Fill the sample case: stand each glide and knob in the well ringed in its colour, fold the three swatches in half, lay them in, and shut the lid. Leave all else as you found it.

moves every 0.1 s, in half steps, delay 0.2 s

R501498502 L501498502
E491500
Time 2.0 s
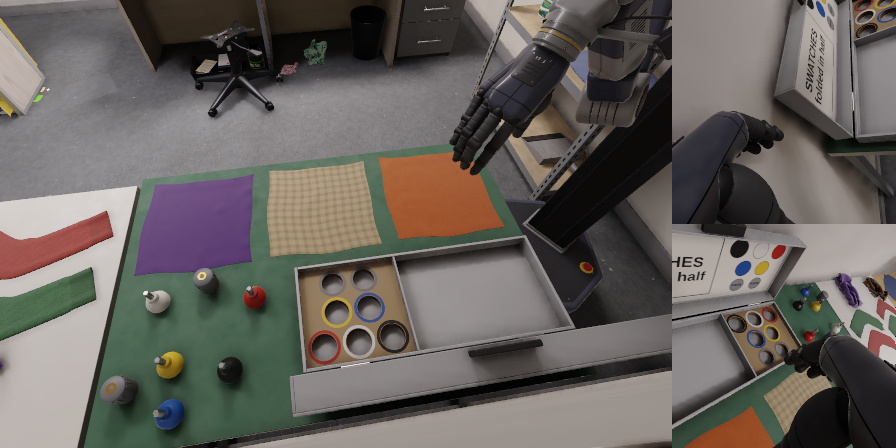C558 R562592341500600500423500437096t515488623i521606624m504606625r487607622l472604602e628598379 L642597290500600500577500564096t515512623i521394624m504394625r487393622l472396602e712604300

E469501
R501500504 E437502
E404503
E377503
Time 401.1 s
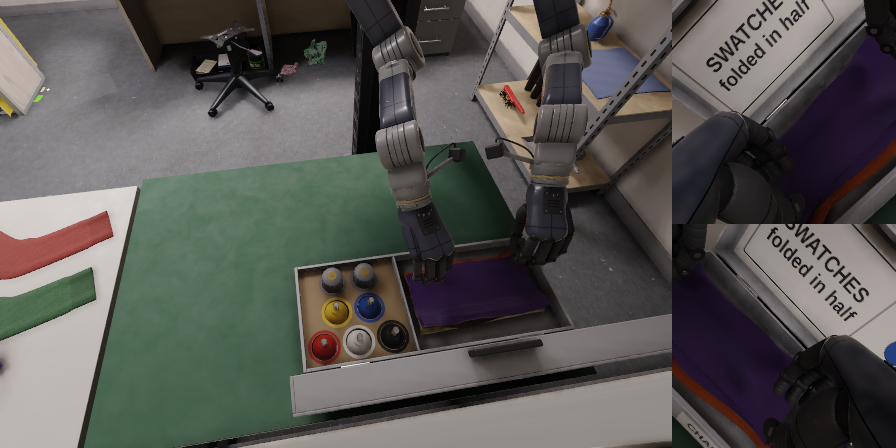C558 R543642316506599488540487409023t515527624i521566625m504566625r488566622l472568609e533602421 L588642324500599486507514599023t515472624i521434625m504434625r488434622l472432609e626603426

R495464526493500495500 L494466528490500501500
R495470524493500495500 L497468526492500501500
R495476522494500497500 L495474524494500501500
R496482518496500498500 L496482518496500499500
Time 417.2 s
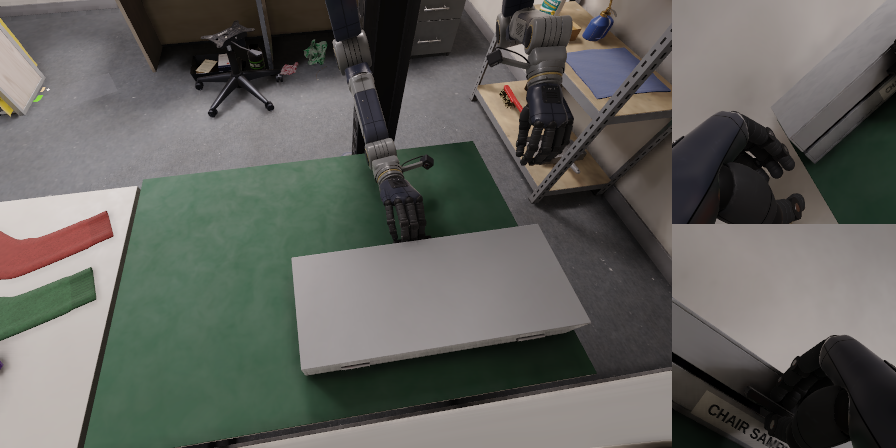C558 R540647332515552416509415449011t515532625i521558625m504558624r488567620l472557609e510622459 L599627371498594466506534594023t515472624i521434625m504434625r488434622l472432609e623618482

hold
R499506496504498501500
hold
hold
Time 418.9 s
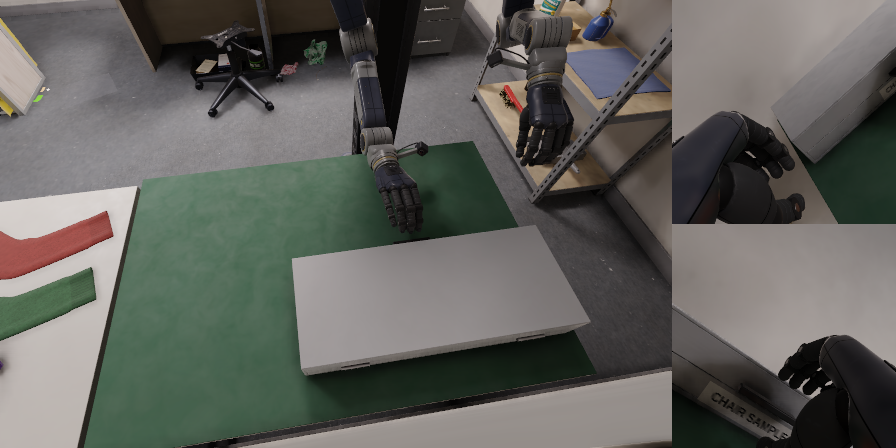C558 R538647341516557419510418444058t515511624i521583625m504583625r487584622l472586609e516619470 L599628371498594466506534594023t515472624i521434625m504434625r488434622l472432609e623618482

R485480524512496502500e546474520
R485478524514496504500e544472518
R481474526516494504500e536474515
R477470525518494504500e531478510
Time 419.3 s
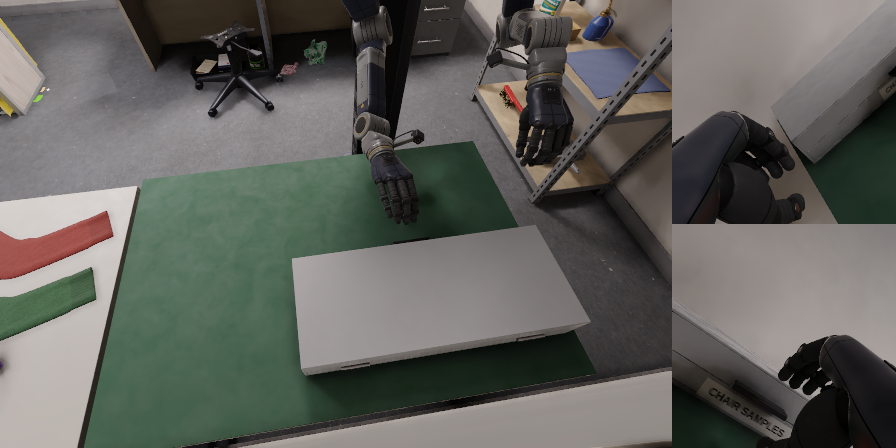C558 R536644346517563424512422439058t515511624i521583625m504583625r487584622l472586609e525614474 L599628371498594466506534594023t515472624i521434625m504434625r488434622l472432609e623618482

R475468525518492504500e538474501
R468466526520490505500e559462481
R464464526524490505500e572456461
R465464524525490507500e561462449
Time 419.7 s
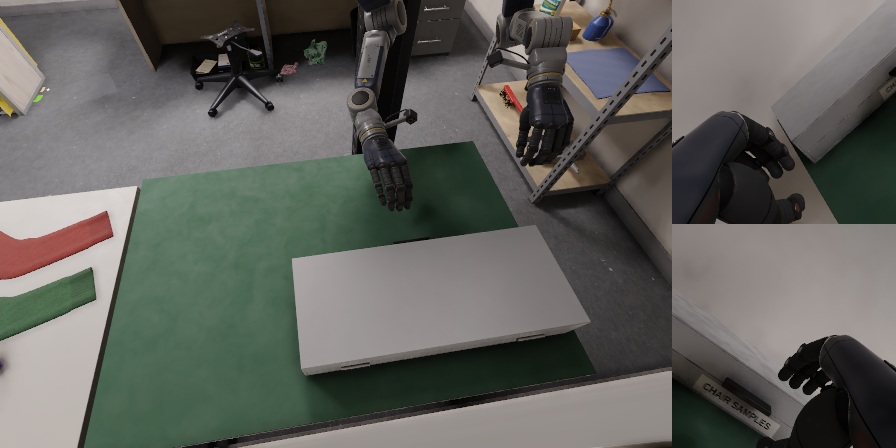C558 R530637352518573434519432429058t515511624i521583625m504583625r487584622l472586609e537605475 L599627371498594466506534594023t515472624i521434625m504434625r488434622l472432609e623618482

R467466520523490507500e536478452
R472472516520492505500
R476480513516492504500
R483486508510494503500
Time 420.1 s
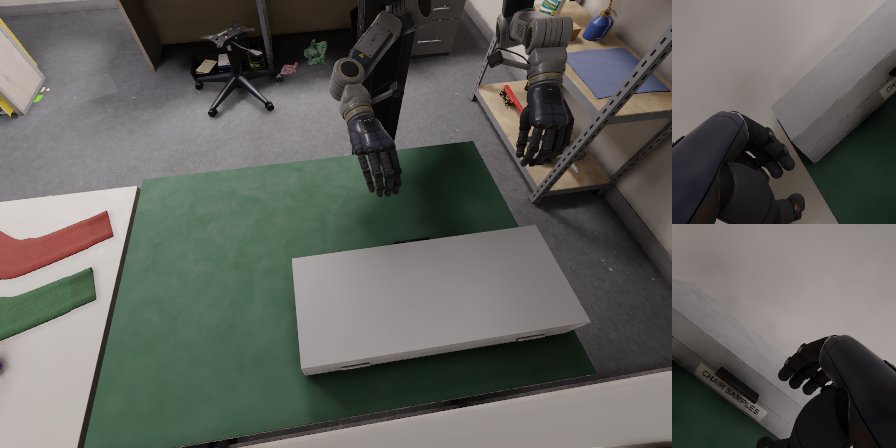C558 R524631356518583447526444421058t515511624i521583625m504583625r487584622l472586609e545600467 L599628371498594466506534594023t515472624i521434625m504434625r488434622l472432609e623618482

R487490504506496503500
hold
hold
hold
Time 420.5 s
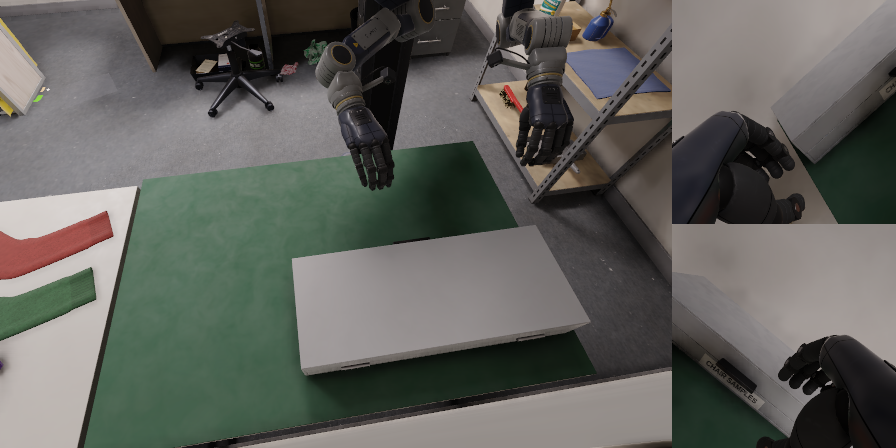C558 R520628359518588456531452418058t515511624i521583625m504583625r487584622l472586609e545601462 L599628371498594466506534594023t515472624i521434625m504434625r488434622l472432609e623618482

hold
hold
hold
R500500500
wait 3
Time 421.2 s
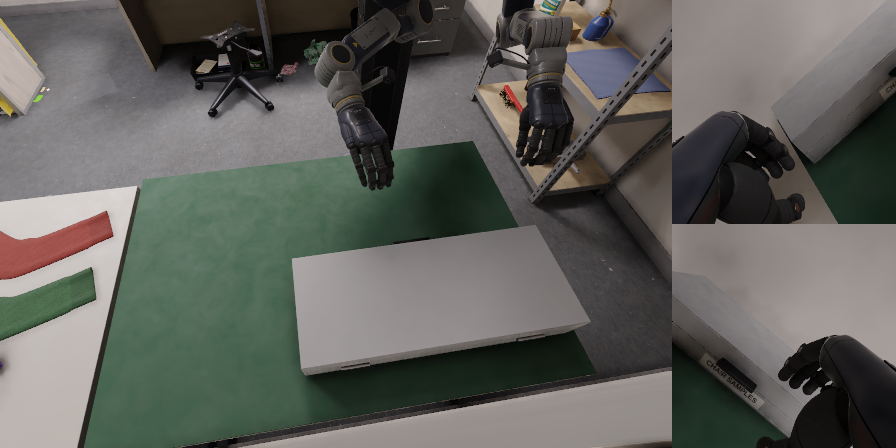C558 R520628358518588456531452418058t515511624i521583625m504583625r487584622l472586609e545601462 L599628371498594466506534594023t515472624i521434625m504434625r488434622l472432609e623618482

hold
hold
hold
hold
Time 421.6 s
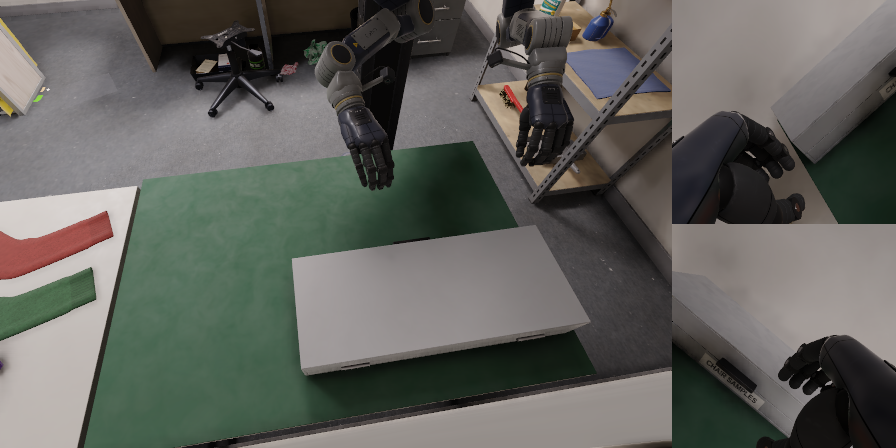C558 R520628358518588456531452418058t515511624i521583625m504583625r487584622l472586609e545601462 L599628371498594466506534594023t515472624i521434625m504434625r488434622l472432609e623618482

hold
hold
hold
hold
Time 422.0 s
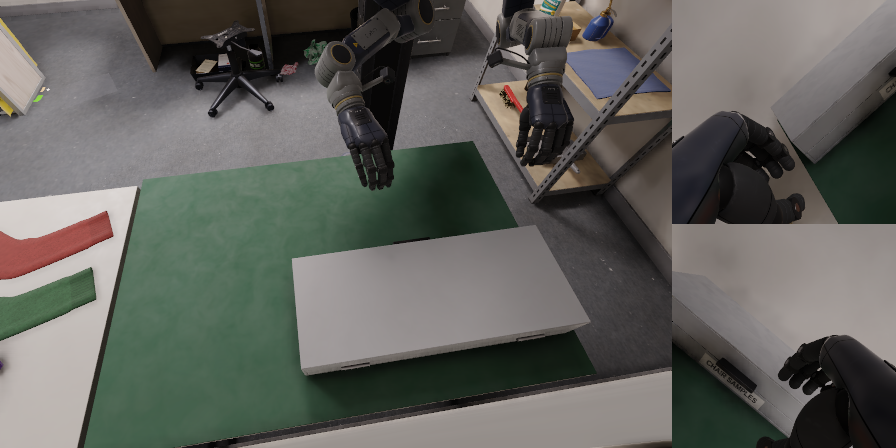C558 R520628358518588456531452418058t515511624i521583625m504583625r487584622l472586609e545601462 L599628371498594466506534594023t515472624i521434625m504434625r488434622l472432609e623618482

done
